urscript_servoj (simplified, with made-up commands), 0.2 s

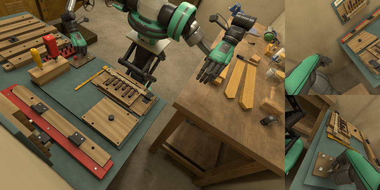R joints 87 89 -103 121 111 -46 -59, 360 -258 847, -1 0 -100, 26 97 0, 0, tips 15 38 125, 16 58 125, 6 44 71, -10 41 62, -21 39 56. L joints -5 63 66 126 84 -111 12, 314 441 1141, 0 0 -100, -100 1 0, 96, tips 15 12 123, 21 -106 124, 4 -106 125, -13 -107 122, -28 -104 102. Torso joints 250. Base. Camera 907 410 1515, -61 -20 -77, -54 82 21
right: servoj([1.5264, 1.5454, -1.8042, 2.1047, 1.9440, -0.8094, -1.0327])
right: rq_move(255)
right: set_thumb([0.015, 0.038, 0.125])
right: set_index([0.016, 0.058, 0.125])
right: set_middle([0.006, 0.044, 0.071])
right: set_ring([-0.010, 0.041, 0.062])
right: set_little([-0.021, 0.039, 0.056])
left: servoj([-0.0895, 1.0990, 1.1497, 2.2068, 1.4661, -1.9351, 0.2088])
left: rq_move(0)
left: set_thumb([0.015, 0.012, 0.123])
left: set_index([0.021, -0.106, 0.124])
left: set_middle([0.004, -0.106, 0.125])
left: set_ring([-0.013, -0.107, 0.122])
left: set_little([-0.028, -0.104, 0.102])
set_torso([0.250])
set_base([0.000, 0.000, 0.0000])

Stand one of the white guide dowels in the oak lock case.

right: set_thumb([0.016, 0.047, 0.121])
right: set_index([0.018, 0.048, 0.122])
right: set_middle([0.006, 0.044, 0.069])
right: set_ring([-0.010, 0.041, 0.060])
right: set_little([-0.021, 0.039, 0.054])
set_base([0.000, 0.000, 0.0002])
